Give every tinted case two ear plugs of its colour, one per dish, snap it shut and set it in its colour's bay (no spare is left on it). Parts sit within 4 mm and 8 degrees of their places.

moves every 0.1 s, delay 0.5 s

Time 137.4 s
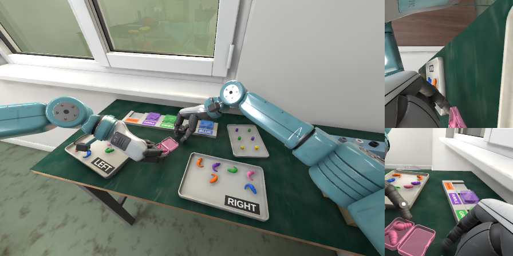C542 R491585331460582459428500570006t515532624i515562626m506544574e572556279 L475584314549572549429501570030t515486624i516425626m507456570e376537274

R500495500 L500517500
R496494497 L500514500
R494490494 L500509500
R492486492 L500506500
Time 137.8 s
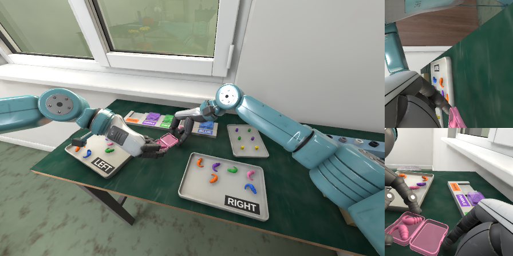C542 R487586327460582459428500570006t515532624i515562626m506544574e572557279 L475579314549572549429501570030t515486624i515425625m507456566e376536273

R489486488
R486489485
R485495485e501495501
R486501486
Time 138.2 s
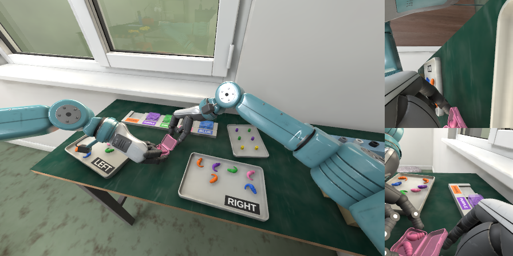C542 R486583326460582459428500570006t515532624i515562626m506544574e572556279 L475586314549572549429501570030t515486624i515425625m507456566e376538274

R489506488
R491507489
R494505494
R498502498
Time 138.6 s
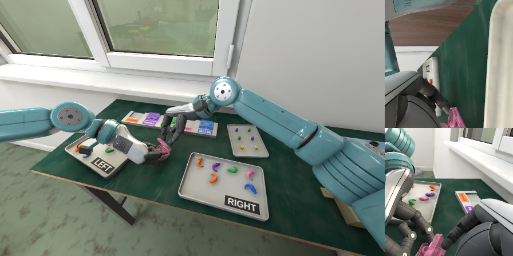C542 R482578322460582459428500570006t515532624i515562626m506544574e572554279 L475587314549572549429501570030t514486624i515425625m507456566e376538274

hold
hold
R499505500
R498510499
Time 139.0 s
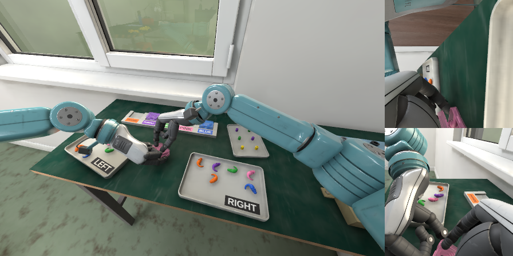C542 R476580316460582459428500570006t515532624i515562626m506544574e572554279 L475587314549572549429501570030t514486624i515425625m507456566e376538274

R497513499
R497515499t499500500 Lt500494500
R498514499t498500500
Rt496500500i499503501
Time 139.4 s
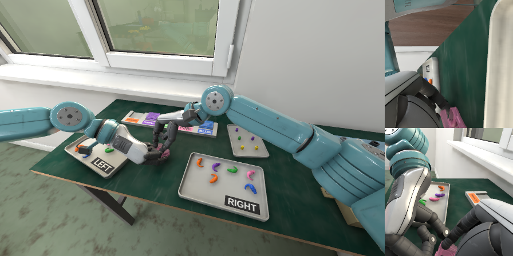C542 R476580316460582459428500570006t515532624i515562626m506544574e572554279 L475587314549572549429501570030t514486624i515425625m507456566e376538274

Ri499505501
Rt495499500
Rt494499500i499506501
L500497501
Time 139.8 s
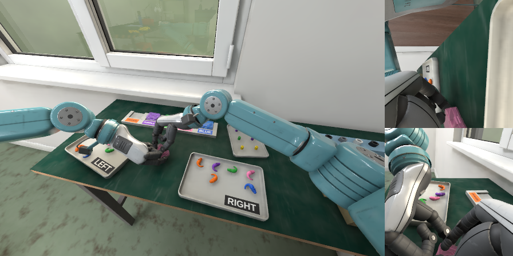C542 R475582316459581459428499570004t518533624i516558625m506544574e571556279 L475587314549572549429501570030t514486624i515426625m507456566e376538274

Rt493498501i499507502 L500494501
Rt495499500i499505501 L500493501
R500510499t497503499i500499500m500500499 L500494501
R502498501t497507498i500495499m500500497 L500496501e499496499
R506484504m500500498 Le499496499
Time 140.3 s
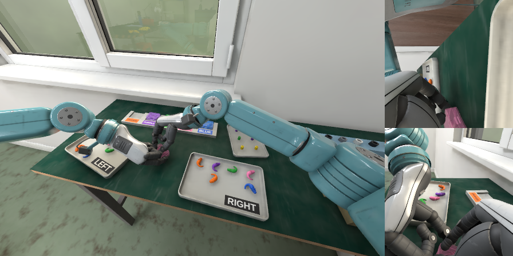C542 R475582316459581459428499570004t518533624i516559624m506544574e571556279 L475587314549572549429501570031t514487624i515426625m507456566e376538274

R514475506502501499500t498497500i499504500 L500498500
R523476505503503497500t500481502i499519502m500499501 L500498500
R536482506504505496500t500472502i499527502m500500502 L501490502500499500500
R549486509506506494500t500477501i500522501e537484490 L504481506500497500500
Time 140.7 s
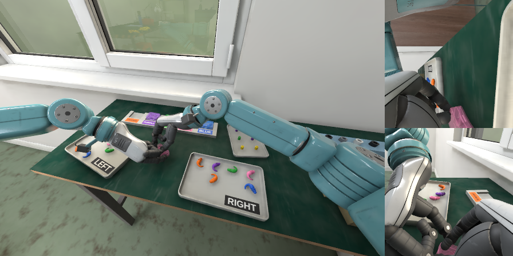C542 R475582316459581459428499570003t518533624i516559624m506544574e571556279 L475585314549572549429501570031t515487625i515426625m507456566e376538274

R558489511507507493500m500500501e541484486 L511477515500493500500
R562492511506508492500e541487483 L517478524500489500500
R564495512506508492500e539490481 L522484532500486500500
R565496512506508491500 L525490537500484500500
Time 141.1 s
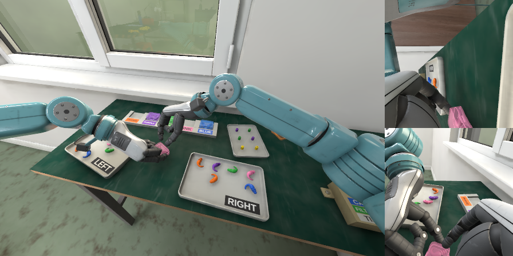C542 R481574318461583461430500571006t515532624i516563625m506544573e575551279 L475584314549572549429501570030t514486625i515426625m507456566e376537274

R565497512506508491500 L527495539500483500500e529475527
R564498512506508491500 L527499539501482500500
R564500512506509490500 L526504538501483500500
R564502512505509490500 L523508535500484500500e534488522
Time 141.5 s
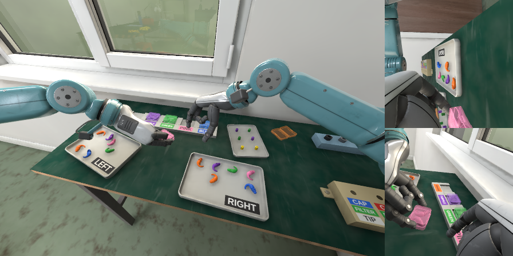C542 R508570323467591475439499579040t515510625i516584626m506544574e592545273 L480574323543572555421501561030t514486625i515426625m507456566e379533278

R564503512505508490500 L518511527500488499500
R563504512505508490500 L513512519501492499500
R561505511504508490500e515496483 L506509510501495500500
R557508511504508491500e512496485
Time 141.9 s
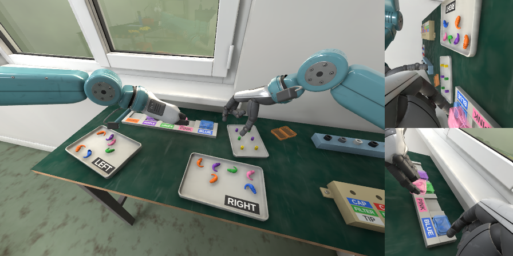C542 R537569329476596487449499586040t515509625i516584626m506544574e606542264 L491573340527572564408501539030t514486625i515426625m507456566e391523290

R545510509503506493500
R531511506502504495500
R517508503501502496500
hold
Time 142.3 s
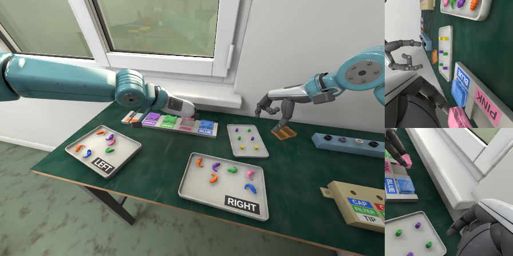C542 R564570334490599497460499592040t515509625i516584626m506544574e615541255 L498577350518572567403501524030t514486625i515426625m507456566e403520297

R500500500
hold
Lt499493499
hold
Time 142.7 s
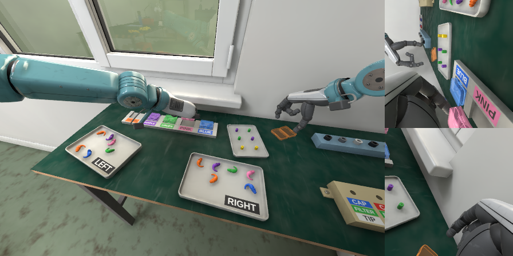C542 R582574338499600501467499595040t515509625i516584626m506544574e619541250 L498577350517572568403501523030t514486625i515426625m507456566e404521298

R499509501 L500506500
R499525501500501501500 L500516501
R499532501 L499520501
R500525500 L499513498
R500514500t500506500i500496500 L499505496t500497500i500503500
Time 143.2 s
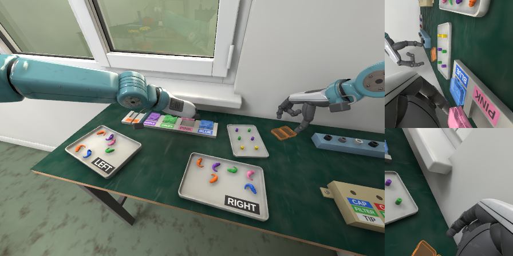C542 R583575338500600501468499595040t515509625i516584626m506544574e619541250 L498577350517572568403501523030t514486624i515426625m507456566e404521298

R500506500 Lt501500500i500501500
Ri500496500 Lt500501500i500499500
Rt500504500i500495500 Lt500502500i500498500
Lt499502500i500498500
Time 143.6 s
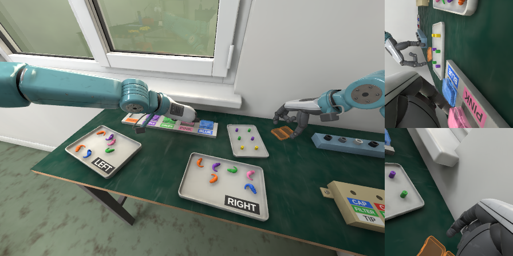C542 R583582338499600501468499595040t515509625i516584626m506544574e619545249 L498582351517572567403501523030t513486624i515426625m507456566e404525299

Rt500504500i500495500 Lt500503500i500497500
Rt500504500i499495500 Lt500505500i500492500m500500503
Rt500499500i499498500 Lt501502500m500500506
Rt500504499i500496499m500500499 Lm500500506
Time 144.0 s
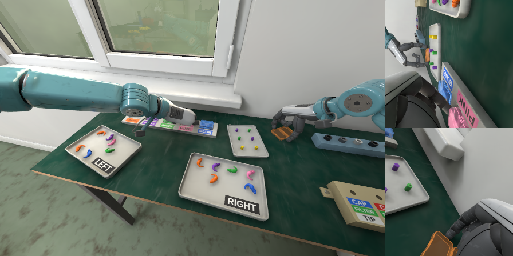C542 R583587338499600501468499595035t515512625i516581626m506544574e620547249 L497584350517572568403501523032t514488624i515425626m507456566e403526299

Rt500507499i501494499m500500497 Lt501499500m500500505
R500499500i501495499 L500496500t501499500
R500494500i500495499m500500497 L500490500
R497486500t500508499i500494499m500500497 L496485499498500501500t500494500i500505500
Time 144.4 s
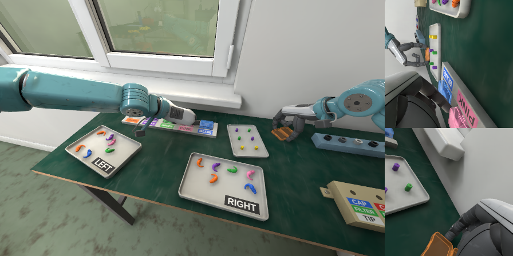C542 R583586338499600501468499595032t515513625i516576626m506544574e619547249 L497584350517572568403501523036t513490624i515422626m507456566e403526299

R491478499m500500497 L489481497496500501500t500489500i500511500e496477491
R480474497t500507500m500500497 L478480494493500502500t500489500i500512500e486483486
R466473495 L466482491489500503500t500490500i500512500
R453476494500501500500m500500497e489485515 L457487487485500504500t500491500i500513500
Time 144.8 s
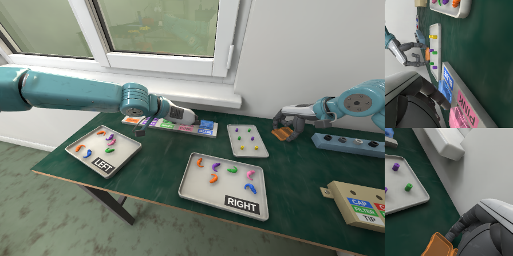C542 R583586338499600501468499595031t515513624i515575625m506544572e619547249 L497583350517572568403501523040t515491624i515416626m507456573e403526299

R444482493e485486519 L451491485482500504500t500491500i500507500
R440487492 L449493484481500504500t500497500
R438491492 L448495484481500504500t501497499i501507498m499500499
R438495492500501500500 L447498485481499505500t500499500i500502500m499500501e481508482
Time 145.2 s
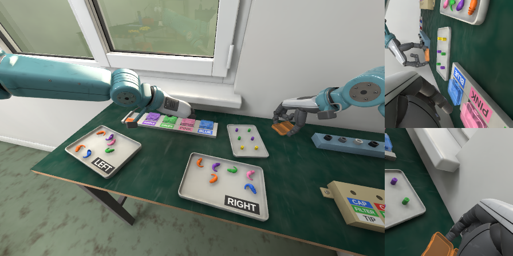C542 R578579338499600501468499595030t515514624i515575625m506544568e618543251 L492576348515576564403501523026t515482624i515425626m507456574e400519295

R438498492 L447501485481499505500i500501500m500500501e484506484
R438499491 L448501485482499505500t500496499i500503499m500500499e487506486
R438502491 L449504486482500505500t500497500i500499500m500499500e489507489
R438504492500501500500 L456506488484500504500t500497499i500503499m500500499e492506492
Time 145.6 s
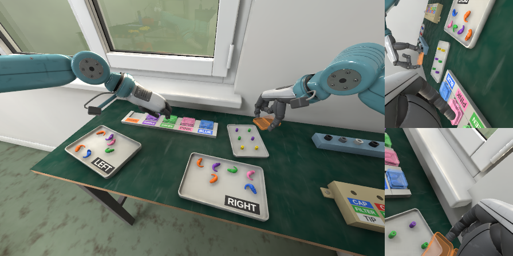C542 R556570334499600501469499595030t515514625i515575625m506544565e612538258 L472572341511589544403501523012t515473624i515436626m507456574e388523286

R438506492 L466507491488499504500t500500501i500498501m500500501e495505495
R440509492 L478506494492499503500t500499500i500501500e497503498
R443513492 L490503497496500502500t500496499i500504499m500500498
R453517493500501501500e461504509 Lt500499500i500499500m500500501
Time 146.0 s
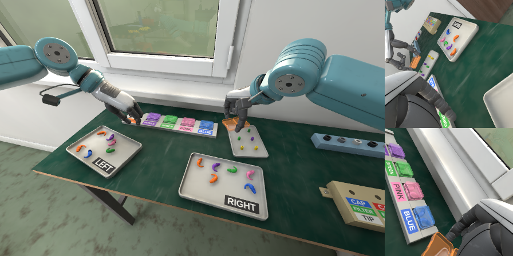C542 R529569331499600501470499595030t515514625i515575625m506544565e598535270 L450572334505598519403501522008t515471624i515439625m506456574e381527279

R467520495e473503505 Lt500501501m500500501
R482516498e485501502 Lt500502501
R493508500e495500500
L500501500
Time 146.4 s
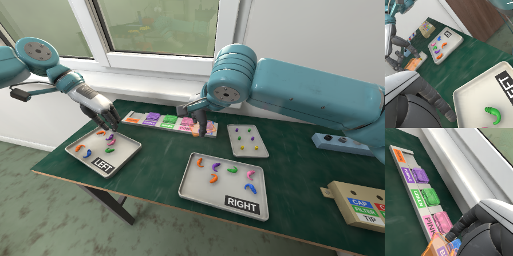C542 R502571327500600501471499596030t515514625i515575625m506544565e578534279 L435574329501600501402501522006t515469624i516439625m506456574e378529276

hold
hold
hold
R500510499500500499500 L499515496500499500500
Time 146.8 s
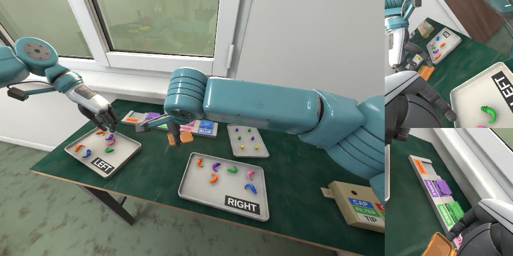C542 R487578325499600501472499596030t515514625i515575625m506544565e565535281 L434574328500600500402500522006t515468625i516439625m506456574e378528276

R501520499 L499529492500498500500
R500519499 L499528493500498500500
R501512500 L500517497
L500508500
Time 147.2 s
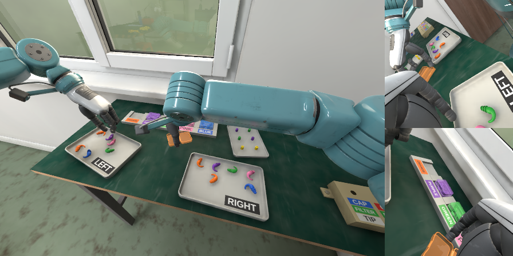C542 R487579325499600501472499596030t515514625i515575625m506544565e565535281 L434574329500600500402500522006t515468625i516439625m506456575e378529276

R500502500
hold
Rt499505500i501495500 Lt500496500i500502500
Rt500502500i500498500 Lt500494500i500504500
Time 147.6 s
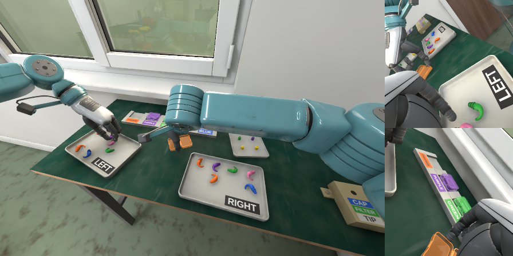C542 R487585325500600501472499596030t515514625i515575625m506544565e565538281 L434583326500600500402500520006t515468625i516439625m506456575e376532274

Rt500499500i500501500 Lt500494500
Rt501498500 Lt500497500i500504500
Rt500498500i500502500 Lt500501499i501504500
Rt500497500i500502500 Lt500497499i500502499m500500499
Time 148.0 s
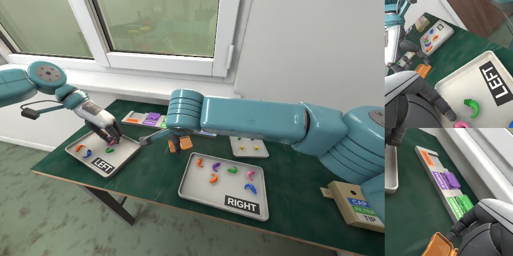C542 R487586325500600501472499596030t515514625i515575625m506544565e565539282 L434585327500600500402500520006t515468625i516439625m506456575e376533274

Rt500494500i500507500m500500501 Lt501492498i501504498m500500497
Rt500493500m500500505
Rt501494500m500500506 Lm500500497
Rt501496500m500500506 Lt500495499i500505499m500500497
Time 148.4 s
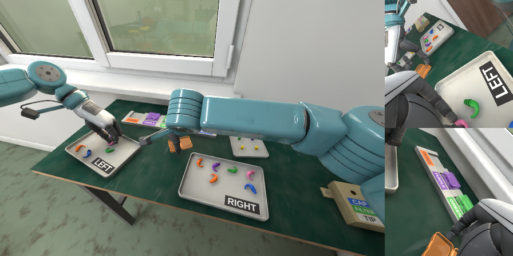C542 R487586325500600501472499596032t514513625i515577625m506544565e565539282 L434585327500600500402500520000t515464625i516442625m506456575e376533274

R500499500t501498499m500500504 Lm500500497
R500494500m500500503 L500496500i501506498m500500497
R500487500t500501500i501497500 L500491500
R502482498500499500500t500508500i501492500 L498484500t501494498i501506498m500500497
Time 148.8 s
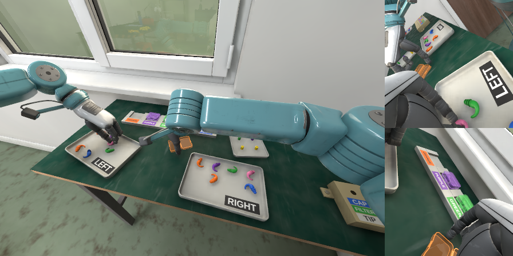C542 R487586325500600501472499596040t514508625i515582625m506543567e565539282 L434585327500600500402500520000t515462624i516443625m506456572e376533274

R506479494500498500500t499513500i500488500 L494480500
R513478487500495500500t500512500i500488500 L485478502500501500500
R521480479500493500500t500511500i500489500e528487494 L474480504500502500500
R527485473500491500500t500509500i500495500e536489491 L466490505499502500500
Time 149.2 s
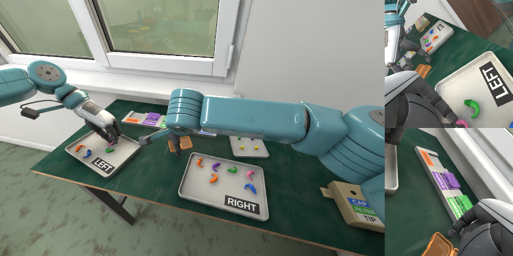C542 R487585325500600501472499596044t516505624i515584625m506543573e565539282 L434584326500600500402500520000t515462625i516443625m506456569e376532274

R531490468499490499500t500509500i500496500 L464501505499502500500
R532495467499490499500t500499500i500496499 L472511504500502501500
R533498466499489500500t500502499i500492498m500500498 L482514503
R532501467499489500500t500503500i500499500m500500501 L492510501
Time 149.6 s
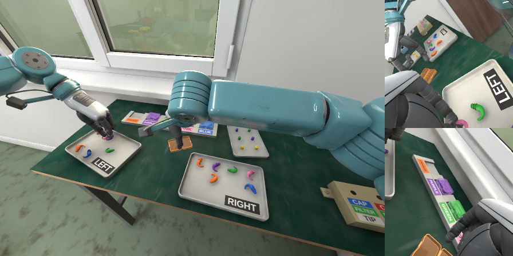C542 R490577322500600501468499595027t515516624i515572626m506543574e569535281 L431577327500600500402500520000t515462624i516444625m506456566e376531273

R529503470499490500500m500500501 L498504500
R524505475499492499500t500503501 L500501500
R518505481499495499500t500501500i500498500m500500499
R509504490499497500500t500505499i500494499m500500497
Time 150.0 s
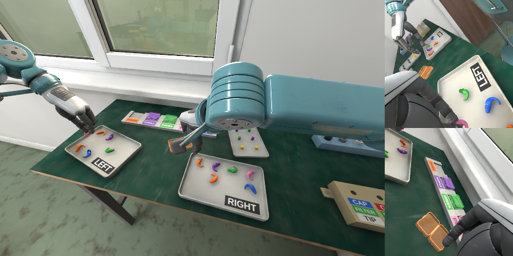C542 R502572309500600501456499590015t515525624i515565625m506543574e586532276 L417576329500600500403501523000t515462624i516444625m506456566e375533271

R503502497t500501500i500501500m500501500
Rm500500501
hold
R499502500 L500501500
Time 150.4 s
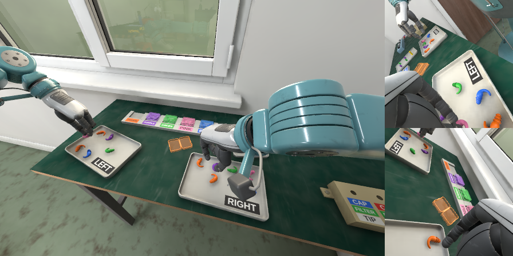C542 R515573297500600501443499582011t515527624i516564625m506543574e601535268 L415578329500600500403500524000t515462624i516444625m506456566e374533271

R496516498e498504502 L500508500500501499500e501498501
R494529496499501500500 L500516501
R496527497 L500516501
R498518499t500503500i500498500 L500512500t501495499i501504499
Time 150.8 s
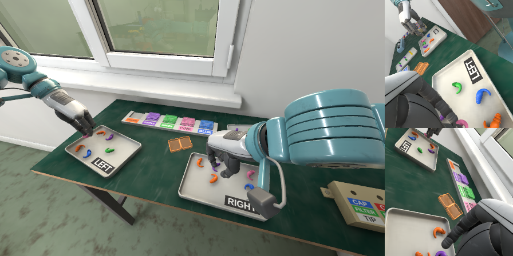C542 R517574294500600501441499581008t515530624i516562625m506544573e604536266 L415578329500600500403500523000t515462624i516444625m506456566e375533271

R499508500t500506500i500496500 Lt500498500i500501500
R500503500i500496500 Lt500501500i500499500
Rt500505500i500495500 L500500500t500501500
Rt500505500i500495500 Lt500502500i500498500
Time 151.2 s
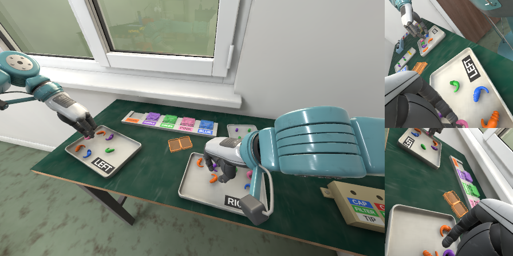C542 R516580293500600500441500581010t515529624i516564625m506543574e603538266 L415582329501600500403501524000t515462624i516444625m506456566e375533271

Rt500505500i501495500 Lt500503500i499497500
Rt500501499i500498499 Lt500503500i499497500
Rt500505498i501495498m500500499 Lt500504500m500500501
Ri501494498m500500497 Li500499500m500501505
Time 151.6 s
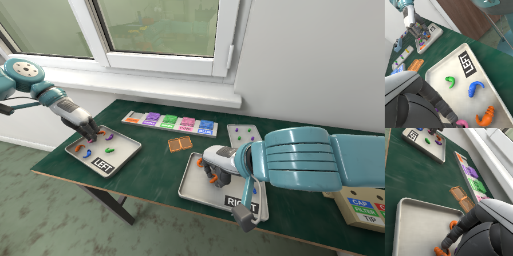C542 R515585293500600500442500581004t515533625i516561625m506543574e603541267 L415585329501600500403501524000t515462625i516443625m506456566e375534271

Rt501506498
R500499500m500500497 L500499500m500500505
R500495500m500500497 L500493500m500500502
R500490500m500500497 L501486500t500502500i499498500m500500502
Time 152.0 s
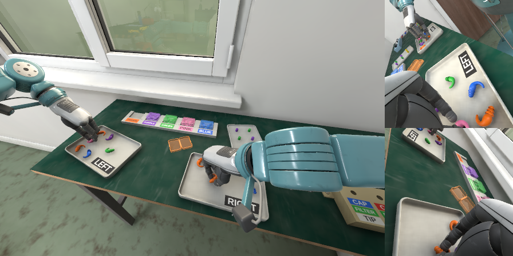C542 R515585293500600500442500581000t515536625i516558626m506543574e603541267 L415585329501600500403501524002t515465625i516441625m506456566e375534271

R503484501 L506482500500496500500t500507500i499492500m500500502
R508479502m500500497 L512480500500491500500t500513500i500487500
R520478505500499499500 L521481499500484500500t500516500i500483500
R532481508500498499500 L529484499500478500500t500516499i500484500
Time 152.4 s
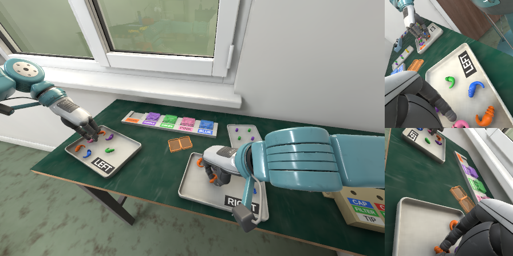C542 R515585293500600500442500581000t515537624i516557625m506544571e603541267 L415585329501600500403501524005t515468625i516439625m507457571e375534271

R541489510500497500500 L534488499500474500500
R543497511500497500500 L537491499500471499500t500506500
R536504509500498500500 L538493499500470499500
R525508506e516504480 L538495499500470499500
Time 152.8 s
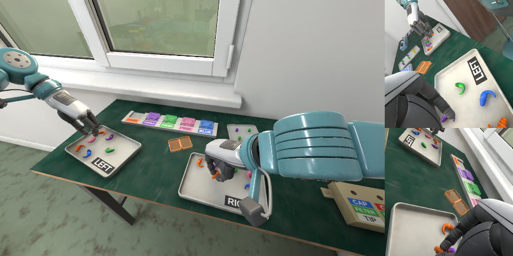C542 R516580293500600500442500581000t516537624i516557625m507544568e604538266 L417579329500600500402500520012t515472625i515434625m507457573e374533270

R513507504500499500500 L538497499500471499500
R505502502 L538497499500471499500
L538498499500470499500
L538499499500470499500
